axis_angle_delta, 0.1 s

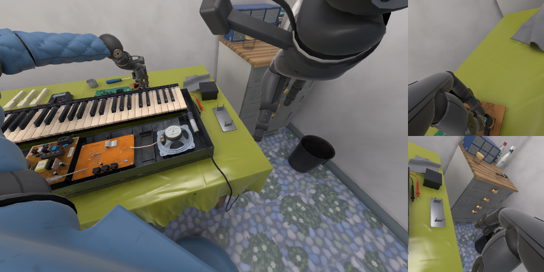R 456 21 223, 0 0 -100, 100 0 0, 96, tips 17 -13 122, 29 106 124, 6 107 125, -18 107 121. L 648 578 45, -1 0 -100, -90 -43 1, 0, tips 16 -37 123, 24 -53 125, 6 -44 67, -13 -41 60. Camera 222 37 394, 58 29 -76, 45 -89 0

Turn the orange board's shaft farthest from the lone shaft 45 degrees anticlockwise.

right position: 0.0 0.0 0.0; rotation: 0.80 -0.60 0.04 0.1
left position: 0.0 0.0 -0.1; rotation: 0.02 -0.05 1.00 8.0; thumb: 0.2 -0.6 -0.2; index: 0.0 0.6 -0.2; middle: 0.0 0.0 0.0; ring: 0.0 0.0 0.0
